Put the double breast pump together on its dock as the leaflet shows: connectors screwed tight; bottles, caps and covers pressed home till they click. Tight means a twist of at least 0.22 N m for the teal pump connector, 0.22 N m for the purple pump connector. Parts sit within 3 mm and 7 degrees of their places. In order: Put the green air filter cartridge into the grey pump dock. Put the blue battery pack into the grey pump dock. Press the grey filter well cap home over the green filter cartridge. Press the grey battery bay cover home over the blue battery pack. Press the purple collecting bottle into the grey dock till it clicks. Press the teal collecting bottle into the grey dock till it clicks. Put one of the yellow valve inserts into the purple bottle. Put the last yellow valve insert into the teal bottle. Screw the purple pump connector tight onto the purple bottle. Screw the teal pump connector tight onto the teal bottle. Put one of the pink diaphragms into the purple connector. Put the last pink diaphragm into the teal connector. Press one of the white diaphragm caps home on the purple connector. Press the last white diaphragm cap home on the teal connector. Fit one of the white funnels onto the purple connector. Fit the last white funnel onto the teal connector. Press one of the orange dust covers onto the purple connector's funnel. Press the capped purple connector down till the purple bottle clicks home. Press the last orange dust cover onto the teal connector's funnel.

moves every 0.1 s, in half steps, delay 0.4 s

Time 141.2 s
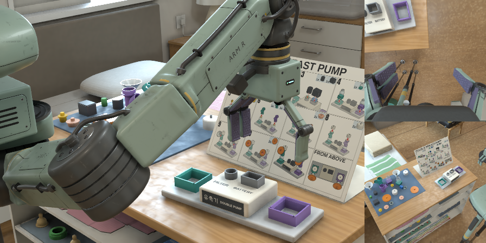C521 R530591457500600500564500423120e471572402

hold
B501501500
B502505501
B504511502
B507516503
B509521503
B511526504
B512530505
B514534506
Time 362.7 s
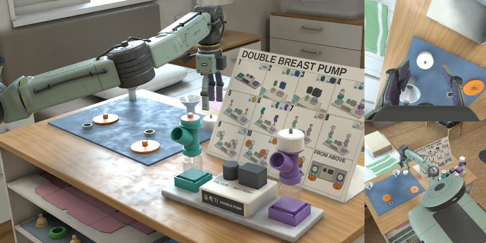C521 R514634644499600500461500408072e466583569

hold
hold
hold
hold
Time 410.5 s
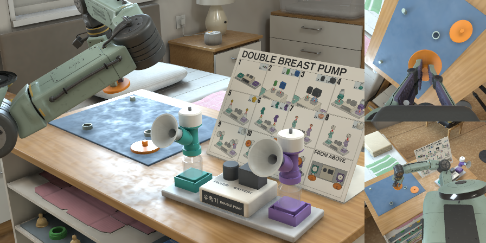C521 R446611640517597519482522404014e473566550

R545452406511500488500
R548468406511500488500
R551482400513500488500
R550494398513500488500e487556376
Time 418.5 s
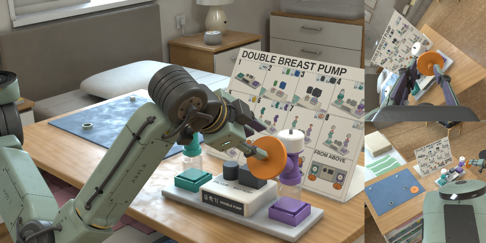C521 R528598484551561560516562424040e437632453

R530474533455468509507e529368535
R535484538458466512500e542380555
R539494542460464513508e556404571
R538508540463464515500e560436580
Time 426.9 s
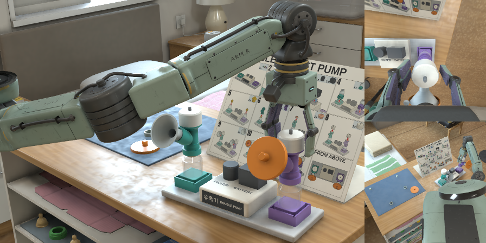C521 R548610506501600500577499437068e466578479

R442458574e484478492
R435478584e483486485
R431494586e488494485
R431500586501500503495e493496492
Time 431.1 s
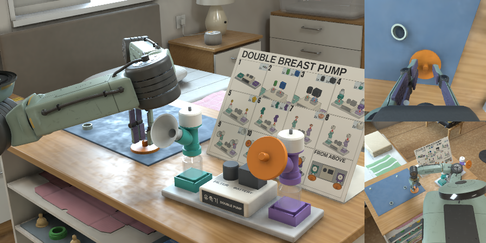C521 R466647611500600500578500437034e482581522

hold
hold
hold
hold
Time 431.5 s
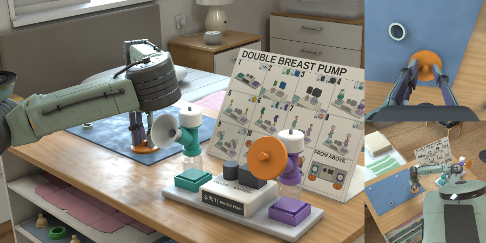C521 R466648611500600500577500437033e482581522

hold
hold
hold
hold
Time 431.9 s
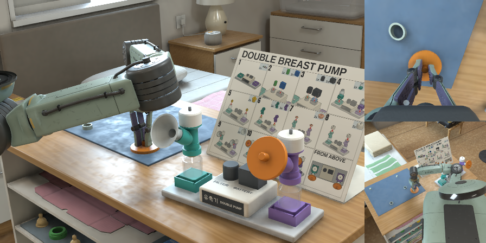C521 R466648611500600500578500437014e482581522

R497472492e494480490
R496442482503500499500e489466474
R492420462513498493500
R487416446522496489500
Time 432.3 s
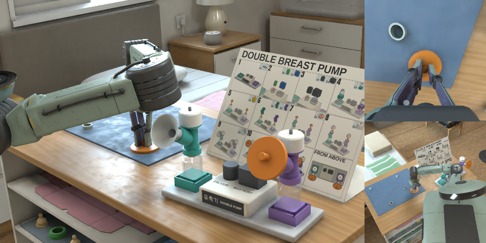C521 R466648611500600500578500437013e482581522

R484414434525496486500
R484416431525496486500e459488383
R483416428527496487500e449498380
R483416428526496489500
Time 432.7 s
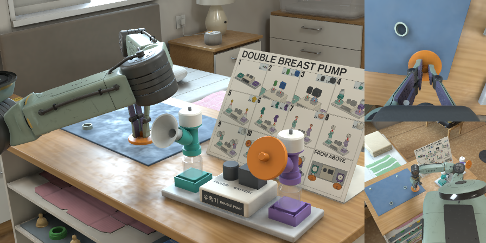C521 R465638607502600504578501437013e479576515

R484420425526498489500
R486424421527496487500
R491436412527496487500
R497452404527496487500
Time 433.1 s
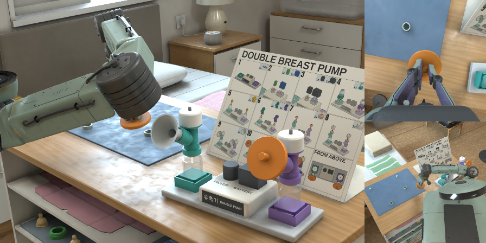C521 R462620592513596524580504440013e471573490

R504470394526496484500e410626400
R509486390526498484500e399646417
R514496388525498486500e395658442
R520500391525496486500
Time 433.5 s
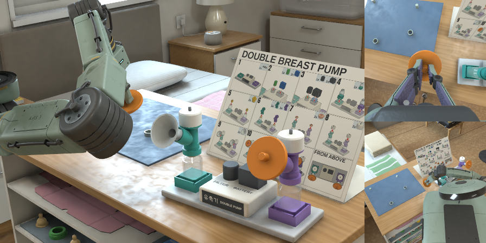C521 R459604575521588543582508443013e458584466

R529502391525498486500
R537504393525498486500
R546506398523498485500e437622531
R552510403524498483500e450602540
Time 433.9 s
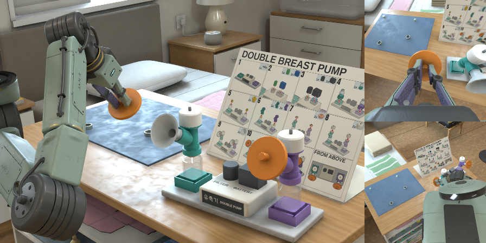C521 R460600553530575560584509447013e437614449

R554514420523500485500
R552518441522500487500
R547522479513500491500
R537524510
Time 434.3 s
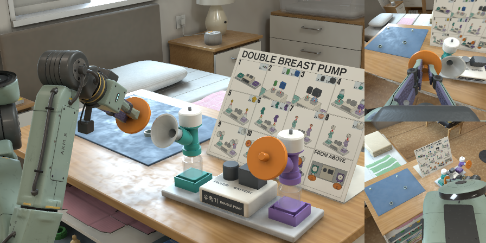C521 R467600530536558573587509451013e421645452

R522518518500500500500
hold
hold
hold
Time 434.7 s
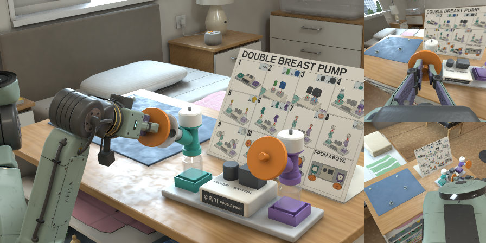C521 R478603518540543581588508453013e417660461

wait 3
R505504503
R510508507
R509508509
R507506508
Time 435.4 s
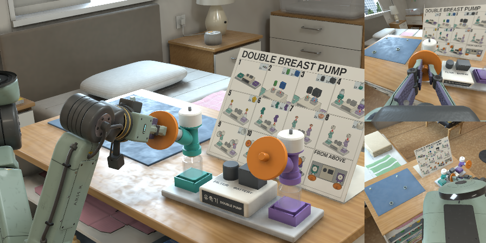C521 R480606520540543581588508453013e418661463

R504502506
R499498506
R494498508498502499500
R492498512496508500500
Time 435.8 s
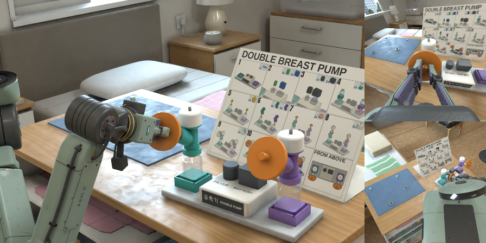C521 R482607522540543581588508453013e419662464

R494498512492514498500
R498500513489520495500
R501502512488522494500e491488487
R502504510487522495500
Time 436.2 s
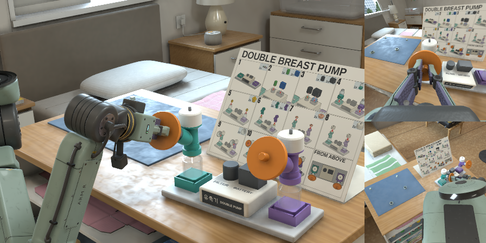C521 R482607523541543580587508452013e419662464

R504506506490514497500
R505506503
R504506500
hold
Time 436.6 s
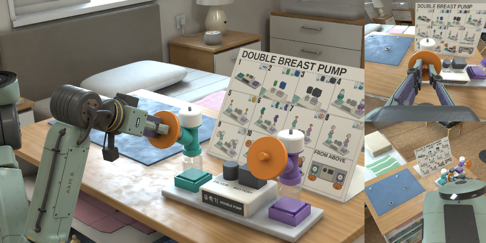C521 R481607526553548570579500439013e418660462

hold
R504508505
R507514508
R508518511
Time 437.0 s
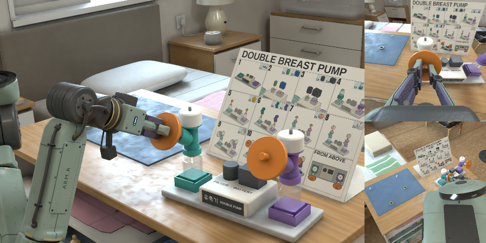C521 R482608526557549566577498436013e417659461

R510520512
R510520512
hold
R509516509
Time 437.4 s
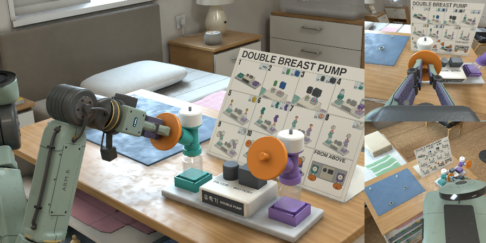C521 R482608526557548566577498436013e417660462

R505510507
R503504504
R501500503
hold
hold
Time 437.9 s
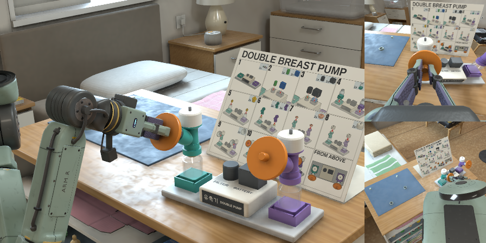C521 R482608526557548566577497436013e417661462

hold
R502502501500500500516
hold
hold
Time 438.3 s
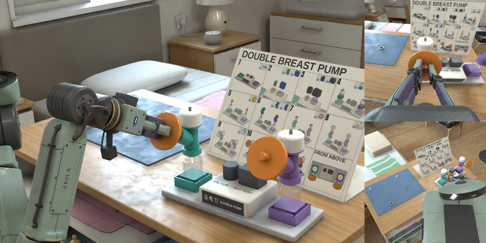C521 R482608526557549566577498436013e418660461

hold
hold
hold
hold
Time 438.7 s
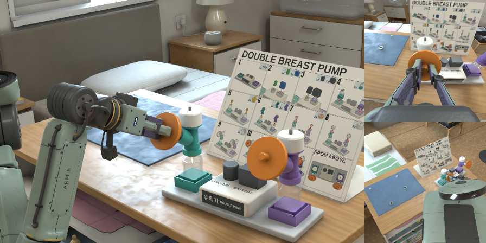C521 R482608526557549566576498436020e418660461

hold
R488480487
R479460476499500502505
R484456483488500510500
R500464500477500519510
R512464515471500526500e555356445
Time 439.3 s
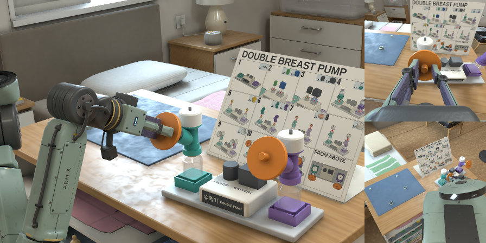C521 R482608526557549566577498436029e418660461

R518464523471500526507e550344458
R522466527471500526500e543342473
R525470531471500526507e534338486
R527476532472502524500e533348506
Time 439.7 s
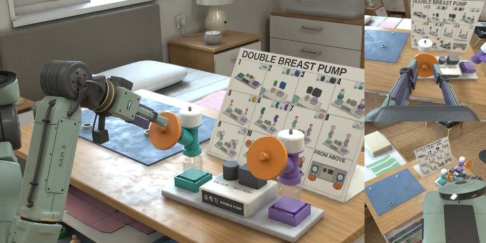C521 R480600523553559561577498436038e422644452

R529480535472502524508e532350521
R531488536471500526500e542370537
R532496539472500524508e546386550
R532500539470500523500e551402562
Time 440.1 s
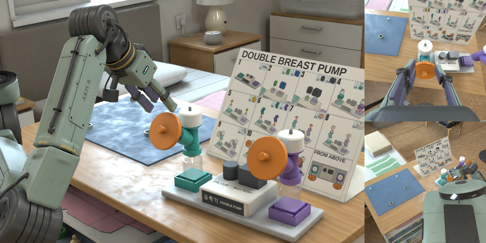C521 R484593529539580546577499436048e432610445

R529504535469500525507e556418571
R529510535472500524500
R530518538473500522503
R526530529478500516500
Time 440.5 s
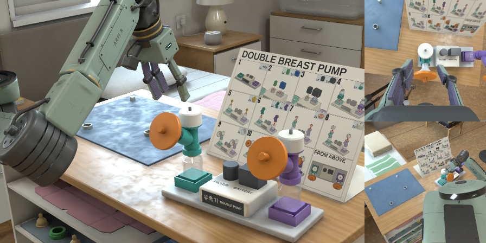C521 R490590537523593527577500436059e440581453

R514534516487500509500
R504522505
R501508503499500502500
R500502500
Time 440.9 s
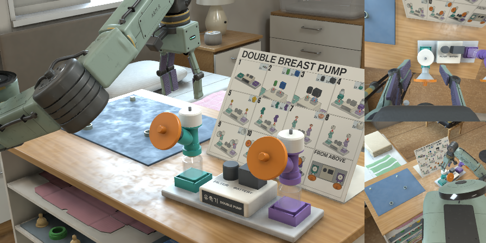C521 R497592544504600506577501436068e453567469

hold
hold
hold
hold
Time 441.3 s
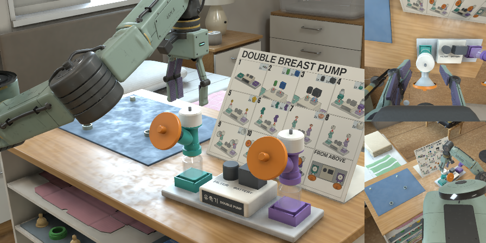C521 R499597547500600500577500436068e457567473

R500520500501502498500
R500542500e497514487
R501554498
R501552498
R500544500
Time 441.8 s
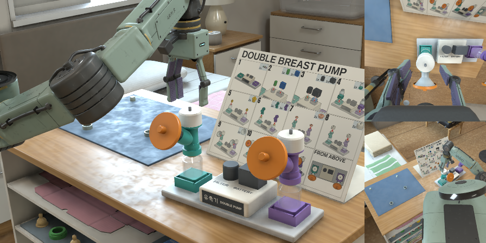C521 R499597547499600500577501436068e457567473

R500532500
R500518500
hold
hold
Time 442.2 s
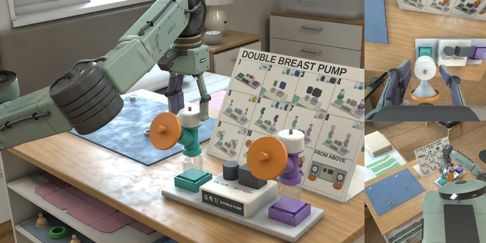C521 R499607546500600500576500436068e457572470

hold
R500500500500500500472
hold
hold
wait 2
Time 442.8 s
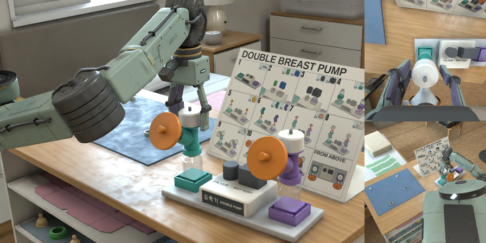C521 R499611546500600500577500436068e457574469

hold
hold
hold
hold
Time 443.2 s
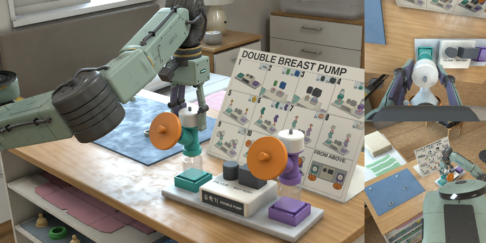C521 R499611546500600500577500436051e457574469

hold
hold
hold
R500502500
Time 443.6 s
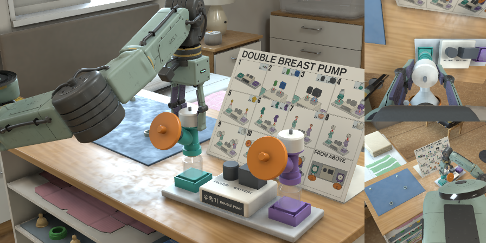C521 R499611546500600500577500436050e457574469

hold
R500500500
R500496500
hold
hold
hold
R500498500
R500502500501500498518
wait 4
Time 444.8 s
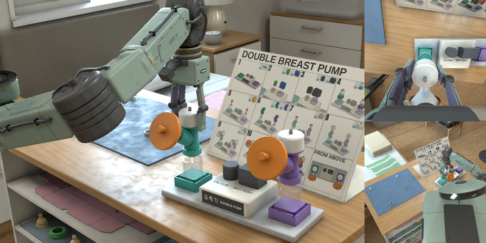C521 R499611546500600500577500436050e458574470

hold
hold
hold
hold
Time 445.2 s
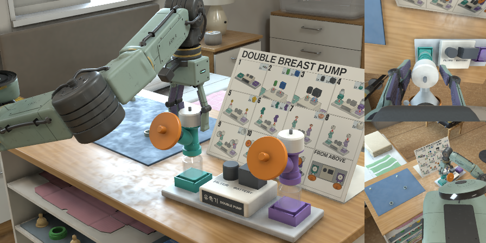C521 R499612546501600501577500436068e457575469

hold
R500474500e496482507
R498444499e495468513
R494420499e494458517
R487410498500500500514e492456516
R471424494e483462507
R454446492500500500526e478472495
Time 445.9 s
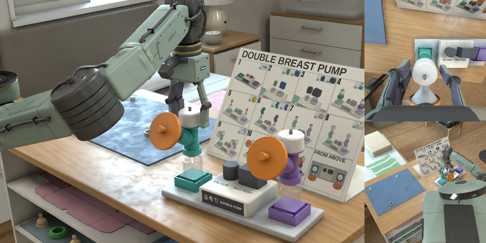C521 R499608546501600501576500435068e457573470

R445460490e475480487
R443462489499500502528e473480486
R442462491
R444464492499500502517
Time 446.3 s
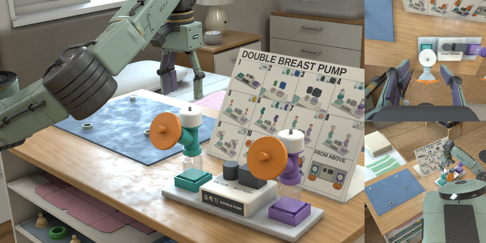C521 R495591546501600501576500436074e455565472

R455472491
R470480493
R484490496
R494496499
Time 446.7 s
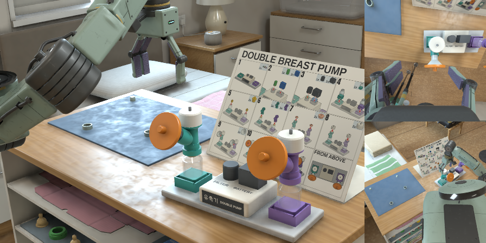C521 R482583544501600501577500436108e449561469

hold
hold
hold
hold
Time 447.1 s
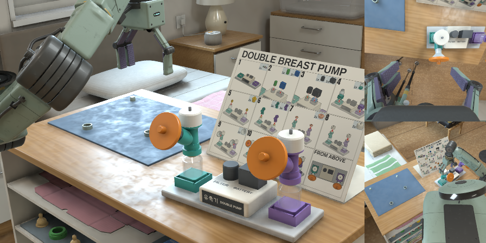C521 R477579542501600500577500436112e446559468

hold
hold
hold
hold
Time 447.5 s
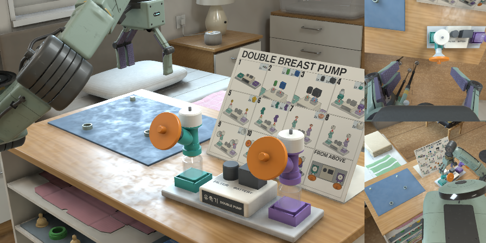C521 R477579543500600500577500436112e446559468

hold
hold
hold
hold
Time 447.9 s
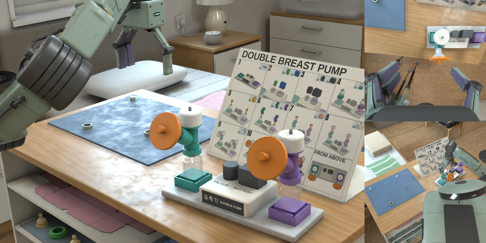C521 R477579543500600500577500436112e446559468

done
